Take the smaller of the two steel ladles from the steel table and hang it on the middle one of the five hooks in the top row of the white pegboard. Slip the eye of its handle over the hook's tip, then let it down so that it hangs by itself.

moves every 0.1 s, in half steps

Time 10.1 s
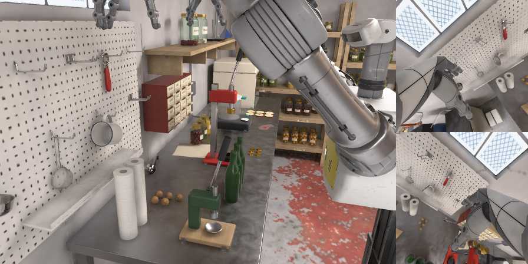C519 R508492544500600500404500529104t509490633i525612635m507613635r489613631e596490578 L463492430500600500596500471104t509510633i525388635m507387635r489387631e528494363

R504498499 L504498499
R504502499 L504502499
R504512499e494514499 L504510499e497514504
R502526500e494528499 L504524499e497528504
R502538500e494540499 L502538500e497540504
R502548500e496546503 L502548500e496546501
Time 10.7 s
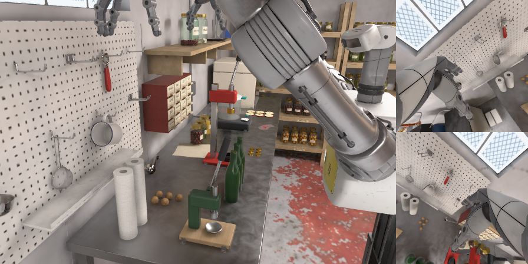C519 R508497544500600500404500529104t509490633i525612635m507613635r489613631e596495578 L463497430500600500596500471104t509510633i525388635m507387635r489387631e528499363

R504552499e499548504 L502552500e496550499
R504546499e496546501 L504546499e496546501
R504540499e496544499 L504542499e497544504
R504540499e494544499 L504540499e497544504
R504540499e494544499 L504538499e497544506
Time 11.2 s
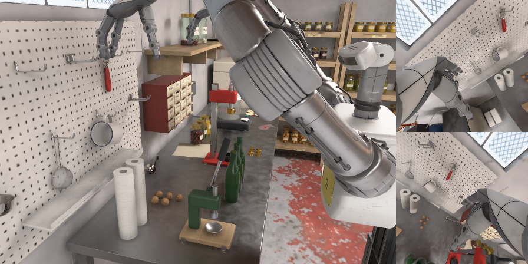C519 R508509544500600500404500529104t509490633i525612635m507613635r489613631e596506579 L463510430500600500596500471104t509510633i525388635m506387635r489387631e528511362

R504540499e496544499 L504540499e497544506
R502540500e496544497 L502542500e497544504
R502542500e496544499 L504542499e497544504
R504540499e494544499 L504540499e497544504
R504540499e496544499 L504540499e497544504
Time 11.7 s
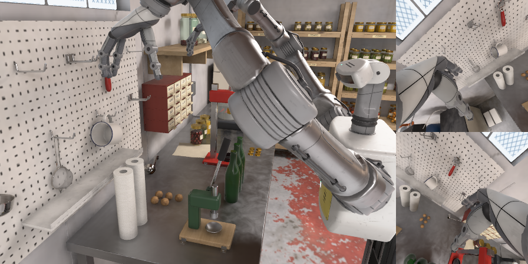C519 R508520544500600500404500529104t509490633i525612635m507613635r489613631e596517578 L463520430500600500596500471104t509510633i525388635m506387635r489387631e528522362

R504540499e496544499 L502540500e497544504
R502540500e496544499 L502540500e497544504
R502540500e494544499 L504540499e497542504
R504534499e494542497 L504534499e497540508
R504524499e493534493 L504522499e498532512
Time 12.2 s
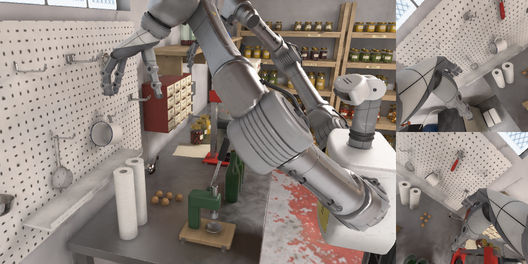C519 R508531544500600500404500529104t509490633i525612635m507613635r489613631e596528578 L463531430500600500596500471104t509510633i525388635m506387635r489387631e528532362

hold
L504500499
hold
hold
hold
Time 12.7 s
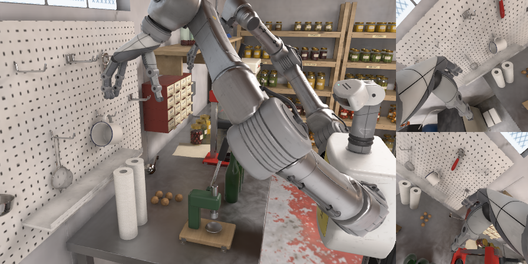C519 R508532544500600500404500529104t509490633i525612635m507613635r489613631e596530578 L463532430500600500596500471104t509510633i525388635m506387635r489387631e528534363

R491516511501496506500t500501500i500499500m500498500r500498500
R477534525502492512500t501505501i500495501m500495500r500495500
R466554545503488520500t501508501i500492501m500492500r500492500
R457568556503484524500t502510500i500490500m500490500r500490500
R454578563503482526500t502510500i500490500m500489500r500489500
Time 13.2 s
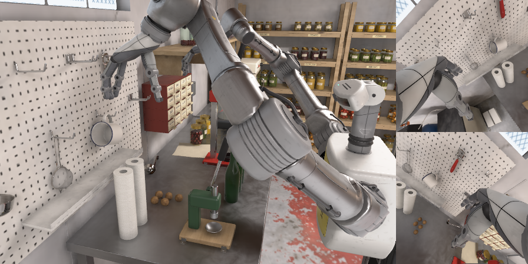C519 R501542552489599502403489521090t510498634i525604636m507605635r489605631e599538586 L463532430500600500596500471104t509510633i525388635m507387635r489387631e528534363

R453582561505482526500t502510500i500491499m500489500r500489500
R457584556505482526500t502510500i500491500m500489500r500489500e530562546
R459586554503482526500t502510500i500490500m500489500r500489500e532560542
R461590554503482524500t502511500i500489500m500489500r500489500e529562539
R463592553503484524500t502510500i500489500m500489500r500489500e523560533
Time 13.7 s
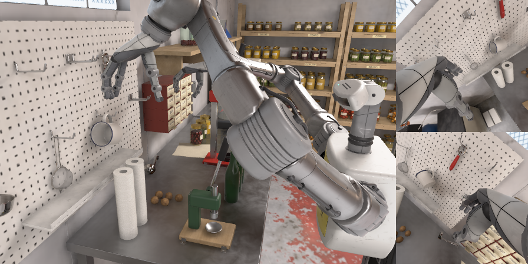C519 R488563566468595502405468505058t513514634i525588636m506587635r489587631e606554597 L463532430500600500596500471104t509510633i525388635m507387635r489387631e528534363

R466596549503484522500t502510500i500489500m500489500r500489500
R470598546503484520500t501509500i500489500m500489500r500489500
R475602542502486516500t501509500i500495500m500495500r500495500
R479604539502486514500t500502500i500495500m500496500r500496500
R482608535504488512500t500503500m500498500
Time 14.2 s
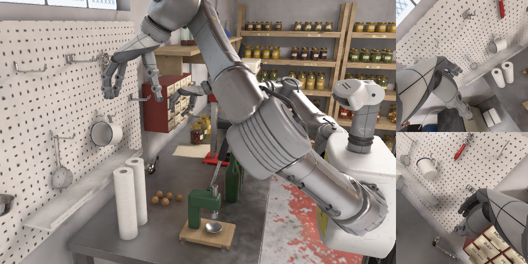C519 R479588578454589499412454492032t515527634i525575636m506575635r489575631e610568604 L463532430500600500596500471104t509510633i525388635m507387635r489387631e528534363

R488608530503488510500t500501500
R495610523501490508500t500507499i500496499m500497499
R501610520501492504500t500501500i500499500m500499500e497552510
R506612515502494502500
R508608511502494500500t500498500i500502500m500501500
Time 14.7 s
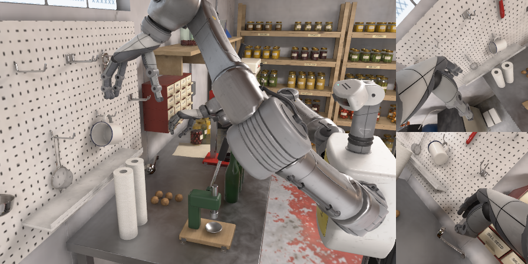C519 R478617584450586497415450483026t515529634i525572635m506572635r489573631e611581607 L463532430500600500596500471104t509510633i525388635m506387635r489387631e528535363

R506610513i500501500m500501500
R500608516500498498500
R491608523500502498500
R478602531498508498500
R463592541496514501500
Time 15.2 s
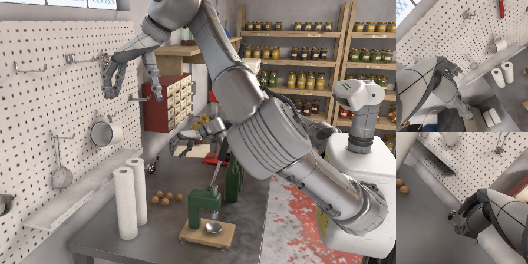C519 R476644590451587497414451484028t515528634i525573635m506573635r489573631e609601608 L463532430500600500596500471104t509510633i525388635m507387635r489387631e528535363

R448574549496520503500
R441552554496524503500
R440530550496526503500
R447512541497522504500
R460504531499518504500
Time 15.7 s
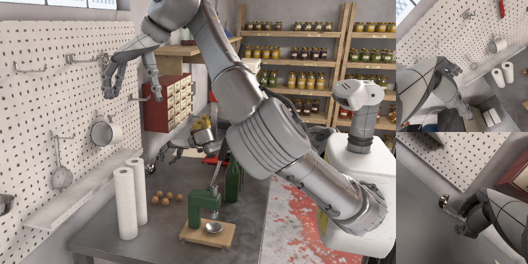C519 R462658603450587502413450502028t515528634i525573635m506573635r489573631e597618603 L463532430500600500596500471104t509510633i525388635m506387635r489387631e528534363

R474498519498512502500
R487494508
hold
R500494500502502502500
hold
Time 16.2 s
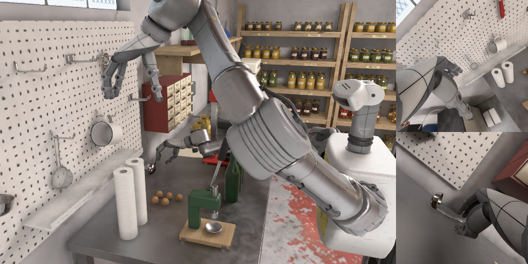C519 R458658606449586503414449507028t515528634i525573635m506573635r489573631e593620601 L463532430500600500596500471104t509510633i525388635m507387635r489387631e528534363

hold
hold
R502498498
R501496496
R503496496
hold
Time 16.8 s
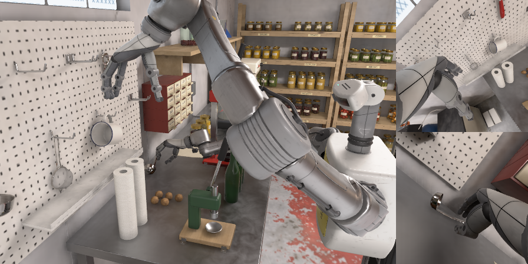C519 R458658605449586504414449507028t515528634i525573635m506573635r489573631e593621601 L463532430500600500596500471104t509510633i525388635m507387635r489387631e528534363

hold
R502496498
hold
R498498500
R491504507500502498500
R480508515499506494500
R468512520499508492500
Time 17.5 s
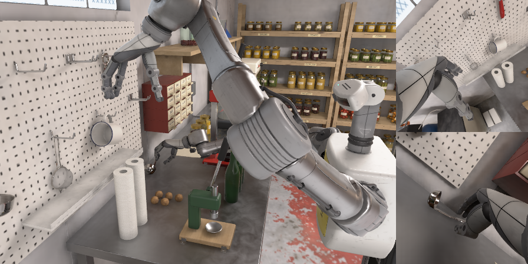C519 R455659608451587505413451509028t515528634i525573635m506573635r489573631e591620600 L463532430500600500596500471104t509510633i525388635m507387635r489387631e528534363

R465514523499508492500
R466516521499506494500
R472514518501506494500
R478510513
R485506508t500500501
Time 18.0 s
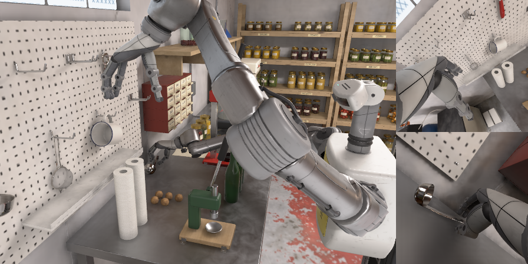C519 R448663613456590506411456513027t515529633i525573635m506573635r489573631e579617595 L463532430500600500596500471104t509510633i525388635m507387635r489387631e528534363

R491506505500502498500
R494506503
Rt499497501
Rt499496501
Rt499495501
Rt499494501
Rt500500501i500496500m500497500r500496500
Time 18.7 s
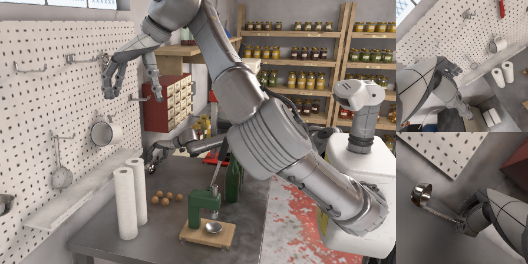C519 R446663613457590506411457514025t515531634i525573635m506573635r489573631e576615594 L463532430500600500596500471104t509510633i525388635m506387635r489387631e528535363

R504506497t500502501i500495500m500495500r500495500
Rt500503500i500495500r500495500
R504506497t501503500i500495500m500495500r500495500
R504506497t500499500i500499500m500501500r500495500
Rt500504499i500497499m500499500r500498499
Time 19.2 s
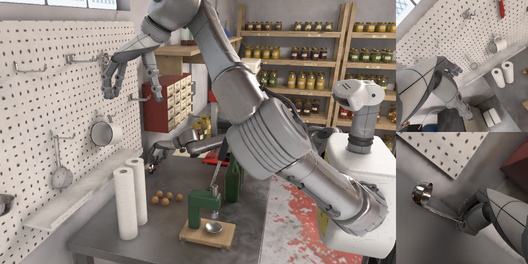C519 R446664613457590507411456514014t516536634i525566636m506567635r489568632e577616594 L463532430500600500596500471104t509510633i525388635m506387635r489387631e528535363

Rt500508497i499496498m500499499r500497499
Rt500505499i500498499m500499499
Rt500504499i500499499m500499499r500498499
Rt500504499i500499500m500498499r500497499
Rt500505499m500498500
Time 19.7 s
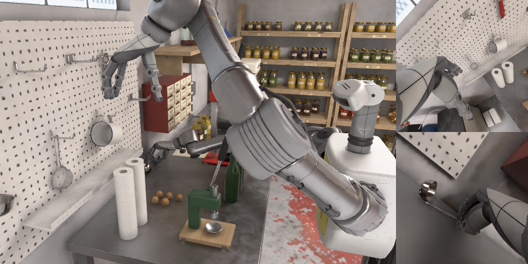C519 R446664613457590507411456514008t517541632i525563634m506566634r489567631e577616594 L463532430500600500596500471104t509510633i525388635m507387635r489387631e528535363

Rt500505499i500498500r500499500
R504498497t500506498i500497499m500498500r500499500
Rt500502500i500499500m500499500
Rt500498500i500501500m500501500r500501500
Rt499497501
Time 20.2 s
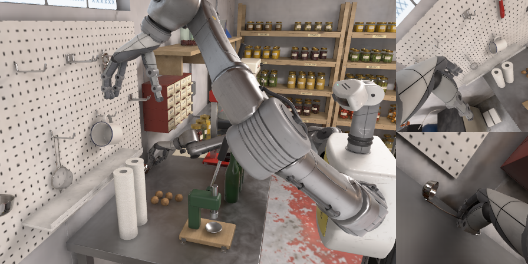C519 R447664613457590507411456514005t517542632i525563634m506565634r489567631e577617594 L463532430500600500596500471104t509510633i525388635m506387635r489387631e528534363

Rt499497500i500502500m500502500r500502500
Rt499496500i500503500m500503500r500503500
Rt499494500i500504500m500503500r500503500
Rt499494501
Rt499494501
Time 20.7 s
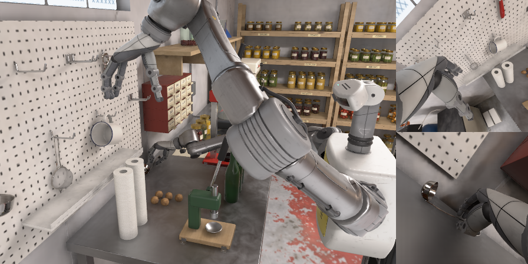C519 R446664613457590507411456514013t517538632i525567634m506569634r489570631e577617594 L463532430500600500596500471104t509510633i525388635m507387635r489387631e528534363

R501498494t499494501e489492495
R500500486500498498500t499494501e487486496
R497498476499496494500t499495502e483482492
R493498465499496490500t499495502e476474489
R493498459498496488500
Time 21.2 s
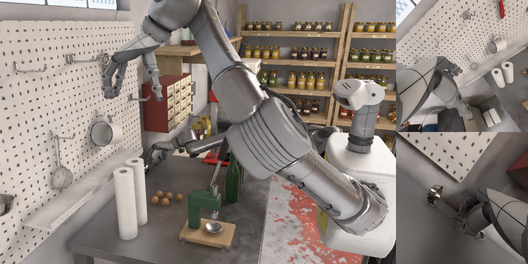C519 R445664608461592505409461513016t516536633i525567634m506569635r489570631e575613594 L463532430500600500596500471104t509510633i525388635m507387635r489387631e528534363

R493498461499496490500
R496498468499496492500
R497500480
R500500488499498496500
hold
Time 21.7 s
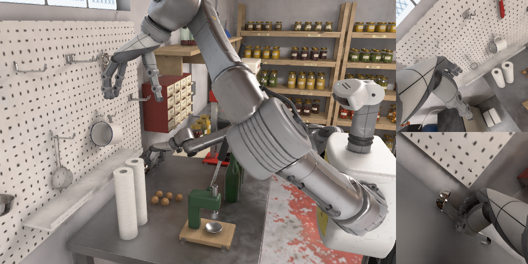C519 R445664603466594503407466511017t516535633i525567634m506569635r489570631e572608592 L463532430500600500596500471104t509510633i525388635m507387635r489387631e528534363

hold
Rt500498500
hold
Rt500499501i500501501m500498501r500497500
R504500497t500501501i500499501m500497501r500495500
Rm500496500
R504502497t500502501i500496501m500495500r500495500
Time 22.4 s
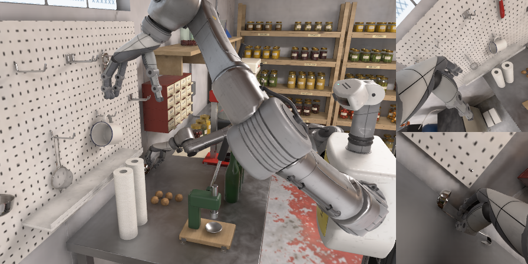C519 R445664603467594503406466511014t516536634i525567635m506566635r489566631e572607592 L463532430500600500596500471104t509510633i525388635m507387635r489387631e528534363

Rt500502501i500496500m500495500r500495500
Rt500502501i500495500m500495500r500495500
Rt500503501i500494500m500495500r500495500
Rt501504500i500495500m500495500r500495500
Rt500499500i500494500m500495500r500495500
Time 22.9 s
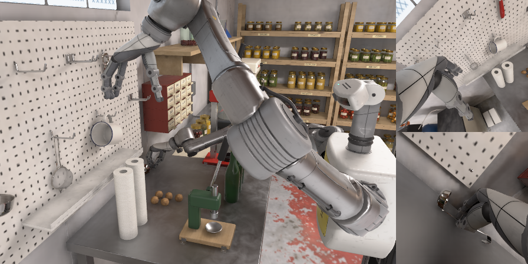C519 R445664603466594503406466511003t517540635i525560636m507560636r489559631e572607592 L463532430500600500596500471104t509510633i525388635m506387635r489387631e528534363

Rt500503499i500498499m500499499r500499500
Rt501509497i499496498m500498498r500498499
Rt501510497i499498498
Rt501509497
R503498496t501508498m500497499
R507492491t501508498i500498500
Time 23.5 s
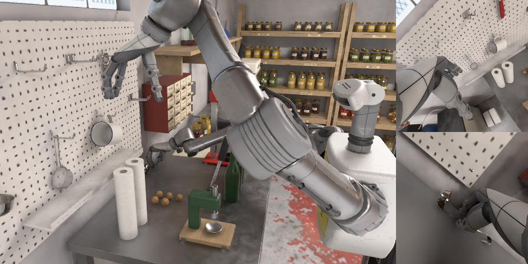C519 R445664603466594503406466510001t517542634i524557634m507560635r489559632e572607592 L463532430500600500596500471104t509510633i525388635m506387635r489387631e528534363

R514482480t500507498
R522470469t500506498
R528456454500500498500t500504499i500497499
R533444441499500496500t500505499i499496499
R532438437499500492500t500506498i499496498m500499500
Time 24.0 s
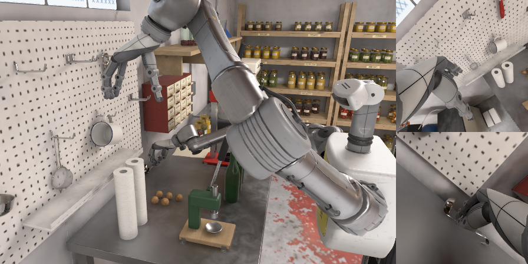C519 R450656594467594504406467511000t518546633i525557635m507557634r489557631e579605596 L463532430500600500596500471104t509510633i525388635m507387635r489387631e528534363

R532442437499500490500t500508497i499495498m500498499
R527448442498500488500t501509496i499494497
R522456453499500490500t501510496i499493498m499497499r500499500
R518466465499498492500t500507498i499495499m499499500e494466497 Le497502506
R513476476t499500500i500498500m500501501r500501500e496474497
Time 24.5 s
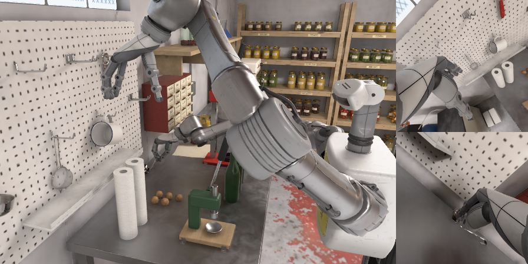C519 R457645581475597503404474511000t518547633i525557635m506555634r489556631e581595598 L463532430500600500596500471104t509510633i525388635m507387635r489387631e528534363

R508484485i500499499r500501500
R503494494500500498500m501500500
hold
Rt500502500i499498500
hold
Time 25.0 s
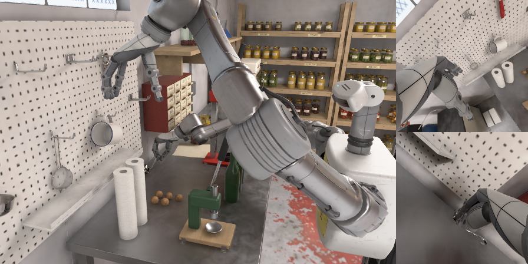C519 R457643579476597503404476511000t518545634i525557635m507556635r489557631e581593598 L463532430500600500596500471104t509510633i525388635m506387635r489387631e528535363

R502498500m499500500r500501500
R503504510500500502500t499499500i500501500m499503501r500504501
R505514524501500506500t498491500i500508500m500509501r500509501
R505526542501502510500t498486500i501513500m500514500r500513500
R505534554502502512500t498487500i500512500m500512500
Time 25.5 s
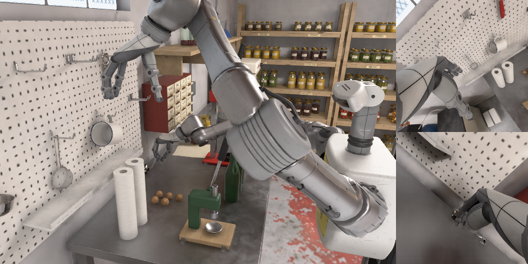C519 R457646584473596503404472511009t517538634i525563635m507564635r489565632e583596599 L463532430500600500596500471104t509510633i525388635m506387635r489387631e528535363

R504538560502502512500
R504536562502502512500
R500536561502502512500i500501500r500501500
R496534561502502512500
R488528562501500510500
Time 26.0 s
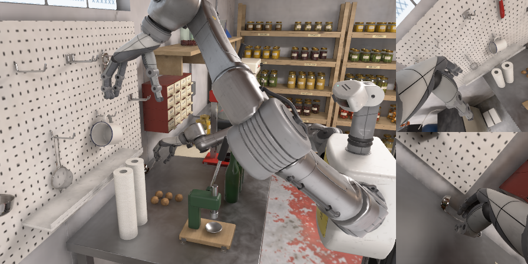C519 R456655600463593505408463512024t515530634i525571635m506571635r489571631e586606601 L463532430500600500596500471104t509510633i525388635m506387635r489387631e528535363

R480522563501500508500
R473518556
R472518548501498504500
R472516532
R476516517
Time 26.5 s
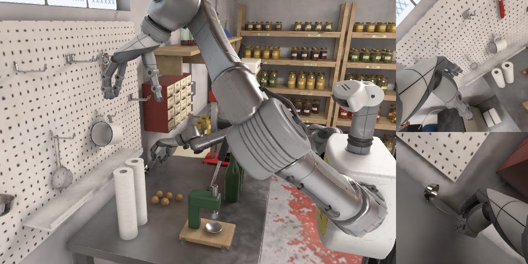C519 R450661614460591504409459511024t515530634i525571635m506571635r489572631e579607597 L463532430500600500596500471104t509510633i525388635m506387635r489387631e528535363

R482514504
R492508499
R498504498
hold
Rt500498501
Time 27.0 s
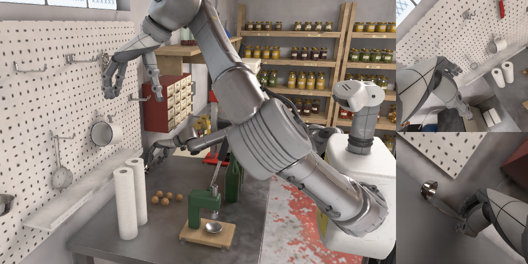C519 R447663615459591505409459511023t516532634i525571635m506571635r489572631e575608594 L463532430500600500596500471104t509510633i525388635m506387635r489387631e528535363

hold
Rt500499501i500498500m500498500r500499500
Rt500502500i500495500m500495500r500496500
Rt501504500i500495500
Ri500495500m500495500r500496500
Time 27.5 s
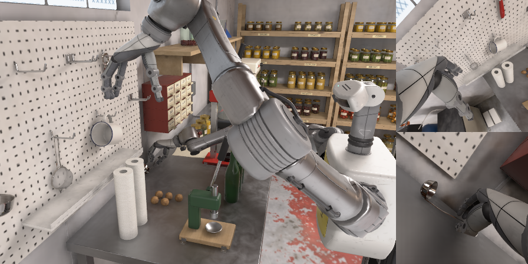C519 R447663615460591505409459511018t516533634i525568636m506568635r489569631e575608594 L463532430500600500596500471104t509510633i525388635m507387635r489387631e528535363

Rt500503501i500495500m500495500r500496500
Rt500502501i500495500m500495500r500496500
Rt500503501i500494500m500495500r500496500
Rt501504500i500494500m500495500r500495500
Rt501505500i500494500m500494500r500495500
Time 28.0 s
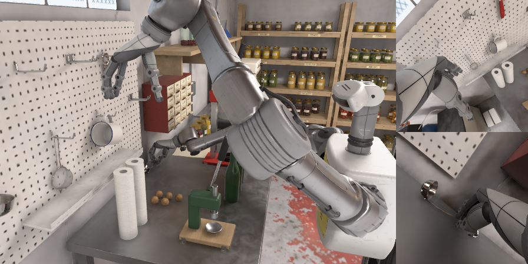C519 R447664615460591505409459511005t517539635i525560636m506561636r489563631e575608594 L463532430500600500596500471104t509510633i525388635m507387635r489387631e528535363

Rt500502499i500498499m500499499r500495500
Rt501507498i499496498m500499499r500493500
Rt501513495i498493497m500498498
Rt501516494i498491496m500496498r500496499
Rt501515494
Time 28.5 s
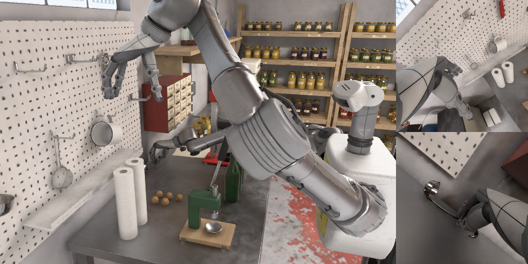C519 R447664615460591505409459511000t517542634i525558636m506558635r489556632e575608594 L463532430500600500596500471104t509510633i525388635m507387635r489387631e528535363

Rt501515495r500496498
Rt501514495i498491497r500497499
Rt501514495
Rt501514495
Rt501514495
Rt501514495
Rt501514495
R506498497t500514495r500497498
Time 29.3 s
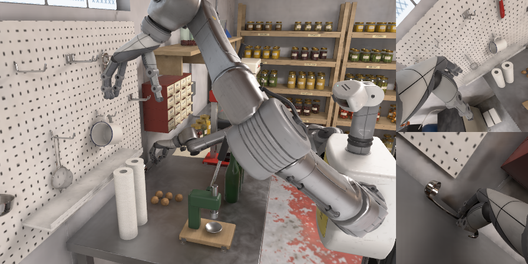C519 R447664615459591505409459511000t517542634i525558636m506558635r489556632e575608594 L463532430500600500596500471104t509510633i525388635m506387635r489387631e528535363

Rt500514495
Rt500514495
Rt500514495
R505498493t501517493i498489495m500497498
R510498487500502498500t501518493i498488495
R519496479499502496500t500518493m500496499
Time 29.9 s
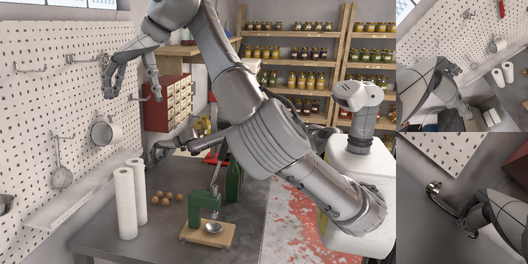C519 R448664614460592505409460511000t517543634i524558636m507557634r488555631e576609595 L463532430500600500596500471104t509510633i525388635m507387635r489387631e528535363

R528494470499502492500t500518493e520492512
R535494461499502490500t500518493e520482514
R536496455498502486500t500518493e513472510
R534496453498500482500t500517493e505464505
R528500452497500476500t500517493
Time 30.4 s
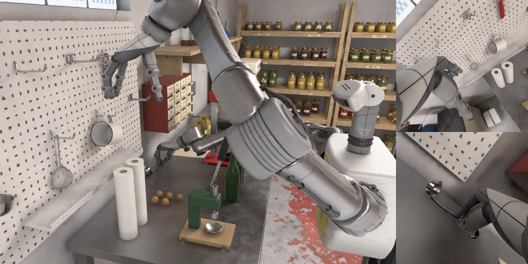C519 R456663605469595504406469513000t517543634i525558635m507557635r488555631e582605598 L463532430500600500596500471104t509510633i525388635m506387635r489387631e528535363

R522500453496502472500t500517493
R517500457496502472500t500517493
R515500464497500474500t500517493
R514498468497500478500t500517494
R511498474498500482500t499517494
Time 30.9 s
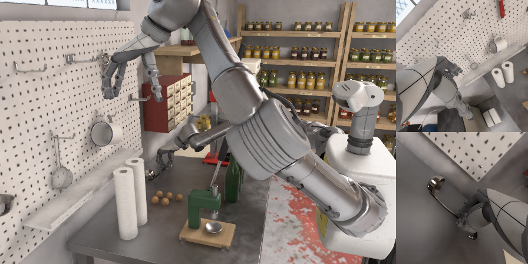C519 R460664596488599502402488515000t517543633i525558635m507557635r488555630e578595596 L463532430500600500596500471104t509510633i525388635m507387635r489387631e528535364

R508498481498500488500t499517494m499497498
R504498487499500492500t499517494
Rt499517493
Rt499517493r500499500
Rt499517493
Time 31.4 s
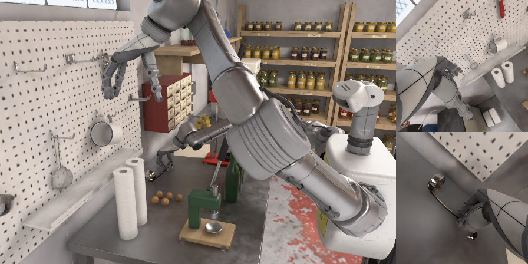C519 R462665592496600500401496515000t517543634i525558635m506557635r488555630e576594595 L463532430500600500596500471104t509510633i525388635m507387635r489387631e528535363

Rt499517493
Rt499517494r500498499
Rt498517494
R502498502t498517494
Rt498517493
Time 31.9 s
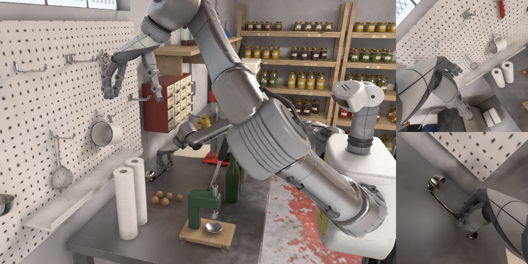C519 R462665593496600501401496515000t517543634i525558635m506557635r488555631e575594595 L463532430500600500596500471104t509510633i525388635m506387635r489387631e528535363

R502498500t498517493
Rt498517493
Rt498517493
Rt498513495i498490496
Rt499505499i499496499m500499500r500499500
Rt500499500i500501500m500501500r500501500
hold
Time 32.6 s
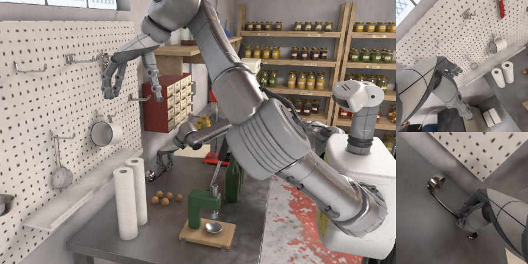C519 R462665593496600501401496515000t517542634i525558636m506557635r488555631e575594595 L463532430500600500596500471104t509510633i525388635m506387635r489387631e528535363

Ri500501500m500501500r500502500
Rt500500499i500501500m500501500
Rt500498500i500503500m500503500r500503500
Rt499493500i500508499m500507500r500508500
Rt498490500i500510499m500510500r500510500
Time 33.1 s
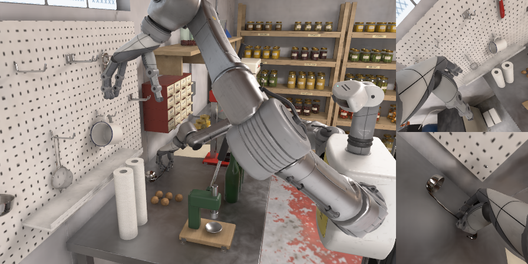C519 R462665593496600501401496515006t517539634i525562635m506561635r488559631e575594595 L463532430500600500596500471104t509510633i525388635m506387635r489387631e528535363

Ri500508500m500509500r500511500
Rr500508501
hold
hold
R501496492500502500500m501501501
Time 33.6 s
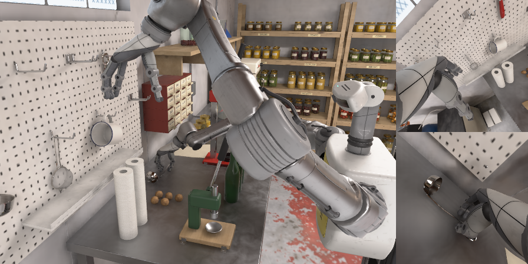C519 R462665593496600501401496515023t515531634i525570635m506570635r488571632e575594595 L463532430500600500596500471104t509510633i525388635m506387635r489387631e528535363

R498496484500506502500
R494494472501510504500
R493496461501516506500
R492494457501516506500
R493496459503516506500e485508490
